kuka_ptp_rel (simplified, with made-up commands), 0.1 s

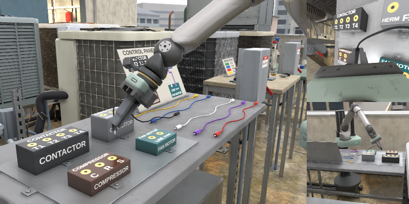R joints -14 39 -5 89 43 17 3, 734 164 100, 58 27 -77, -31 -80 -52, 11. Torso joints 498. Base. Camera 641 851 328, 0 -97 -25, -100 0 1

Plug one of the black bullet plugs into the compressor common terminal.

PTP_REL {A1 -5.36, A2 1.49, A3 -3.78, A4 -1.91, A5 -4.34, A6 -0.84, A7 0.29}
GRIP(0.0)
